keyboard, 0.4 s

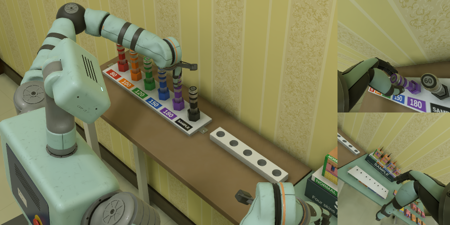R 207 908 633, 0 100 0, 82 0 57, 81, tips 13 -10 103, 18 89 104, 3 90 105. L -30 1111 1366, 1 100 -1, -9 -1 -100, 33, tips 12 -17 105, 20 -62 106, 6 -62 105. Base. Camera 1237, -3 67 74, 100 5 0

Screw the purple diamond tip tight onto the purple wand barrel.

R> d1 L> q18
